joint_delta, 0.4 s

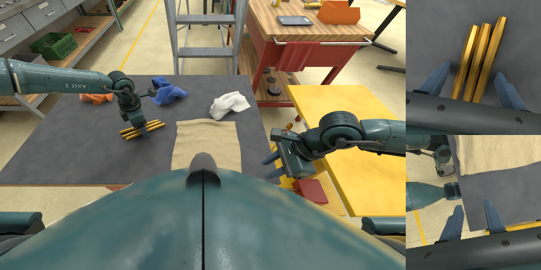R joints 92 75 -116 137 -98 55 -29, 287 -200 863, 0 35 -94, 100 -1 0, 34. L joints 96 42 -124 92 -86 60 -14, 484 244 815, 0 0 -100, -88 -48 -1, 75. Torso joints 381. Base. Head 0 54. Camera 102 0 1299, 58 0 -81, 0 -100 0

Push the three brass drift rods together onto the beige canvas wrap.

L500500500500500500500491 B500500500
